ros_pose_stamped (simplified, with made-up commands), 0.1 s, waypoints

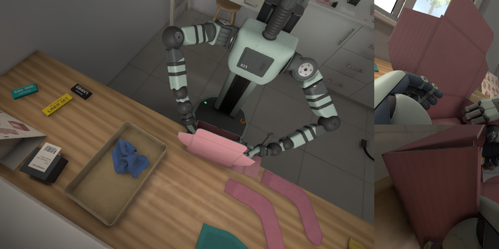R 548 -104 761, 56 -1 -83, -2 100 -3, 9, tips 9 27 103, 17 47 103, 4 48 103, -11 49 102. L 482 105 830, -3 -99 -13, -97 6 -23, 43, tips 13 -12 104, 18 -67 105, 4 -67 105, -9 -68 102. Base. Camera 915 -49 1664, -44 -11 -89, -45 88 11
right_pose: {position: {x: 0.5485, y: -0.1039, z: 0.7608}, orientation: {x: -0.012, y: 0.956, z: -0.011, w: 0.292}}
right_gripper: {position: 0.0085}
right_thumb: {thumb_x: 0.0095, thumb_y: 0.0266, thumb_z: 0.1035}
right_index: {index_x: 0.0169, index_y: 0.0470, index_z: 0.1030}
right_middle: {middle_x: 0.0040, middle_y: 0.0485, middle_z: 0.1029}
right_ring: {ring_x: -0.0106, ring_y: 0.0492, ring_z: 0.1016}
left_pose: {position: {x: 0.4815, y: 0.1050, z: 0.8296}, orientation: {x: 0.457, y: -0.595, z: 0.513, w: 0.417}}
left_gripper: {position: 0.0426}
left_thumb: {thumb_x: 0.0130, thumb_y: -0.0121, thumb_z: 0.1041}
left_index: {index_x: 0.0178, index_y: -0.0673, index_z: 0.1051}
left_middle: {middle_x: 0.0036, middle_y: -0.0673, middle_z: 0.1052}
left_ring: {ring_x: -0.0093, ring_y: -0.0683, ring_z: 0.1018}
base: {forward: 0.0000, left: 0.0000, turn_left: 0.000}

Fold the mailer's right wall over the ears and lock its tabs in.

right_pose: {position: {x: 0.5436, y: -0.1096, z: 0.7754}, orientation: {x: -0.005, y: 0.956, z: -0.015, w: 0.292}}
right_gripper: {position: 0.0312}
right_thumb: {thumb_x: 0.0115, thumb_y: 0.0135, thumb_z: 0.1044}
right_index: {index_x: 0.0169, index_y: 0.0648, index_z: 0.1051}
right_middle: {middle_x: 0.0039, middle_y: 0.0612, middle_z: 0.1049}
right_ring: {ring_x: -0.0105, ring_y: 0.0630, ring_z: 0.1016}
left_pose: {position: {x: 0.4712, y: 0.1413, z: 0.8453}, orientation: {x: 0.482, y: -0.642, z: 0.469, w: 0.368}}
left_gripper: {position: 0.0575}
left_thumb: {thumb_x: 0.0130, thumb_y: -0.0041, thumb_z: 0.1041}
left_index: {index_x: 0.0178, index_y: -0.0743, index_z: 0.1051}
left_middle: {middle_x: 0.0036, middle_y: -0.0743, middle_z: 0.1052}
left_ring: {ring_x: -0.0103, ring_y: -0.0753, ring_z: 0.1019}
base: {forward: 0.0001, left: -0.0003, turn_left: -0.001}
